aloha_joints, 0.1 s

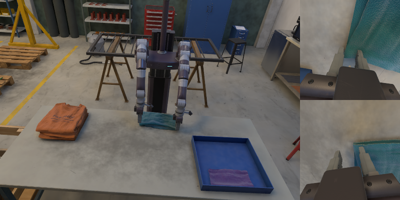R joints -4 74 15 57 -1 24 94, 593 -157 889, 17 1 -98, -98 0 -17, 42. L joints -5 95 0 40 0 41 -86, 608 145 850, 7 -1 -100, -100 1 -7, 30. Torso joints 879. Base. Camera 1794 -79 1952, -81 0 -58, -4 100 5
[-0.080, 1.663, -0.007, 0.694, 0.001, 0.716, -1.500, 0.32, -0.062, 1.287, 0.261, 1.001, -0.010, 0.415, 1.646, 0.45, 0.879, 0.000, 0.000, 0.000]

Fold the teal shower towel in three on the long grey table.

[-0.078, 1.681, -0.013, 0.671, 0.001, 0.693, -1.501, 0.32, -0.062, 1.288, 0.261, 1.001, -0.010, 0.415, 1.646, 0.45, 0.879, 0.000, 0.000, 0.000]
